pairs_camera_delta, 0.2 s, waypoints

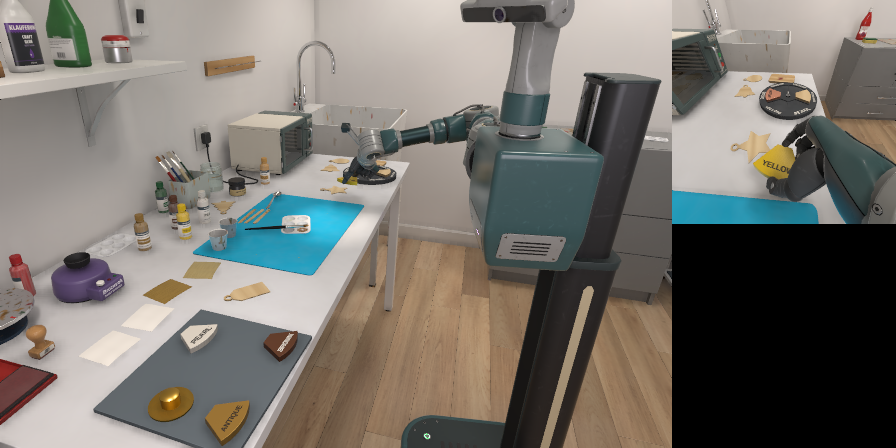R 50 -155 1502, -50 62 61, 53 -34 78, 33, tips 16 13 124, 15 78 125, 6 45 63, -10 43 56, -22 42 51. Base. Camera 554, 1 -91 -41

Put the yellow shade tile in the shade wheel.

position x=+22 y=-45 z=+100 rotation rx=+0.0 ry=+9.2 rz=+4.2 grip=-14 thumb thumb_x=+1 thumb_y=+11 thumb_z=-1 index index_x=+1 index_y=-10 index_z=-1 ring ring_x=+1 ring_y=-1 ring_z=+0 little little_x=+0 little_y=+0 little_z=+0 | base forward=+0 left=-1 turn_left=+0.0
